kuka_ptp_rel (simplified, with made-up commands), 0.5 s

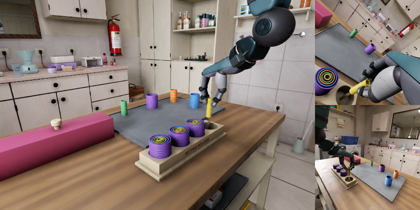R joints 9 55 141 -61 -2, 436 -48 115, 13 -4 -99, 98 -14 14, 9, tips 16 33 124, 24 57 125, 7 58 125. Torso joints 808. Camera 138 417 274, 72 -62 -30, -66 -75 -2

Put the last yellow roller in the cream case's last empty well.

PTP_REL {A1 -0.14, A2 5.03, A3 -3.40, A4 -0.82, A5 -1.46}
GRIP(0.0)
SET_middle({middle_x -0.8, middle_y -1.1, middle_z -0.9})
